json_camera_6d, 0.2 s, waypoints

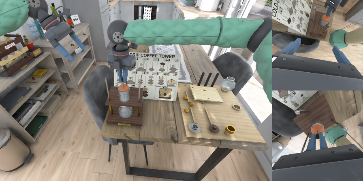R -61 -53 628, 0 75 66, 91 28 -32, 13. L -266 -173 602, 53 67 52, -10 65 -75, 110. Base. Camera 646, 0 -75 -66
{"right": {"position": [-0.061, -0.053, 0.628], "rotation": [0.420, -0.598, 0.683, 0.908, 0.277, -0.316], "gripper": 0.013}, "left": {"position": [-0.266, -0.173, 0.602], "rotation": [0.845, -0.346, -0.408, -0.096, 0.653, -0.751], "gripper": 0.110}, "base": [0.000, 0.000, 0.000]}

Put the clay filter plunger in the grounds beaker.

{"right": {"position": [-0.061, -0.049, 0.632], "rotation": [0.420, -0.598, 0.683, 0.908, 0.278, -0.315], "gripper": 0.009}, "left": {"position": [-0.266, -0.173, 0.602], "rotation": [0.846, -0.345, -0.407, -0.096, 0.653, -0.752], "gripper": 0.110}, "base": [0.000, 0.000, 0.000]}
